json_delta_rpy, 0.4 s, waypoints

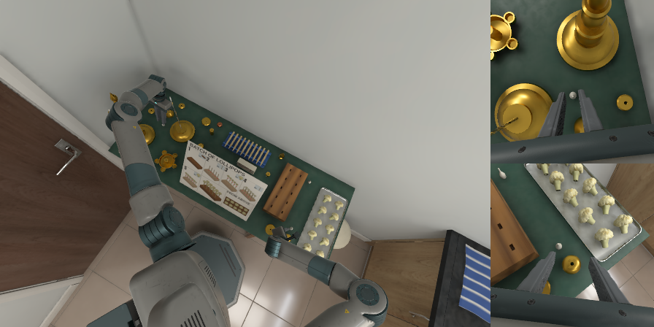R 510 -24 73, 49 -10 -87, -20 -98 0, 68. L 212 879 55, -23 -12 -97, -48 88 0, 25. Base. Camera 214 106 1227, 24 25 -94, 87 -49 9

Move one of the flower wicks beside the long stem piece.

{"right": {"position": {"x": -0.1, "y": -0.1, "z": 0.1}}, "left": {"position": {"x": 0.7, "y": 0.6, "z": -21.5}, "rotation": {"roll": 0.2, "pitch": -0.1, "yaw": -0.1}}, "base": {"forward": 0.0, "left": 0.1, "turn_left": 0.0}}
